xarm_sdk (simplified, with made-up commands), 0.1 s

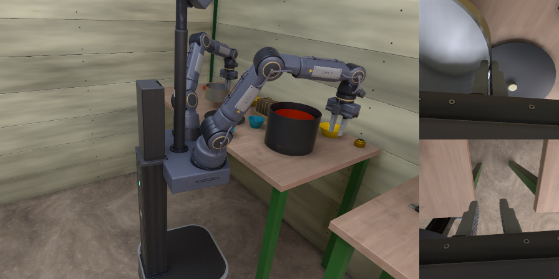R 481 -408 247, 0 0 -100, 18 -98 0, 30. L 458 495 155, 0 0 -100, 49 -87 0, 3. Base. Camera -397 -1147 681, 37 82 -44, 92 -39 6
right.set_servo_cartesian([481.2, -408.4, 246.7, -179.8, 0.2, 10.6])
right.set_gripper_position(229)
left.set_servo_cartesian([458.4, 495.0, 154.7, 180.0, 0.0, 29.2])
left.set_gripper_position(24)
base.move(0.0, 0.0, 0.0)

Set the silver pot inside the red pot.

right.set_servo_cartesian([481.6, -416.9, 246.7, -179.9, 0.2, 10.6])
left.set_servo_cartesian([461.6, 440.5, 194.1, 179.7, 0.5, 18.1])
left.set_gripper_position(3)
base.move(0.0, 0.1, 0.0)
